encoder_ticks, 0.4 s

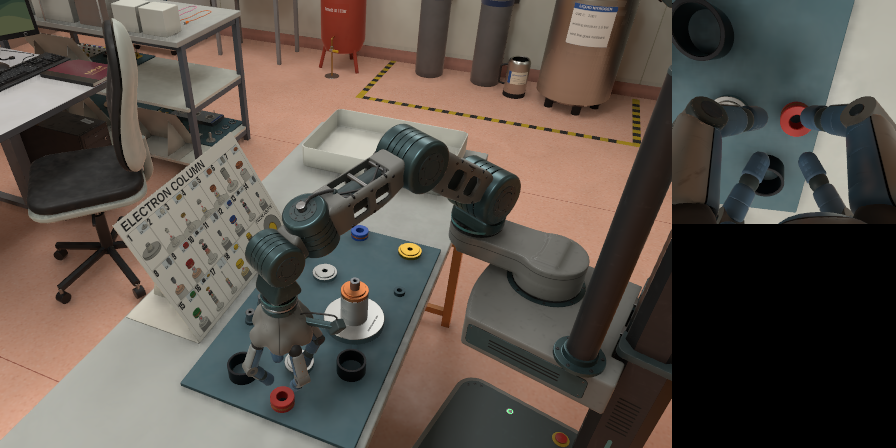R joints -3 -72 48 64 0 69 8, 352 487 90, -1 -1 -100, 38 93 -2, 50, tips 0 -34 157, 35 0 157, 0 35 157, -35 0 157. Torso joints 565. Camera -106 949 890, 48 -64 -59, -80 -60 0
2011,1230,2594,2776,2044,2832,2135,50,0,-34,157,35,0,157,0,35,157,-35,0,157,565

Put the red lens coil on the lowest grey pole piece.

1984,1253,2631,2755,2048,2809,2135,50,0,-35,157,35,0,157,0,35,157,-35,0,157,565
